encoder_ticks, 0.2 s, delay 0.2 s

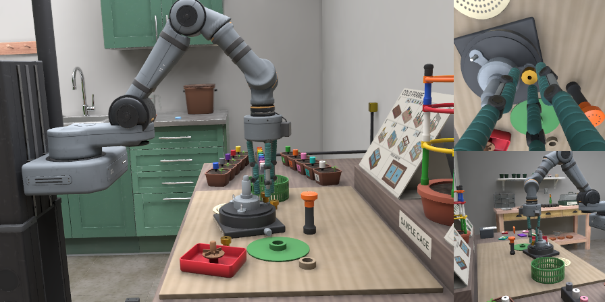R joints -5 7 27 112 -13 46 34, 559 3 109, 1 -1 -100, 73 68 0, 30. Torso joints 744. Base. Camera 514 -1223 439, -4 98 -18, 100 4 -4
1990,2123,2360,3327,1903,2575,2436,30,744,0,0,2048

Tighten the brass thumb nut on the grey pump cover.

2076,2003,2362,3326,1912,2577,1890,30,744,0,0,2048
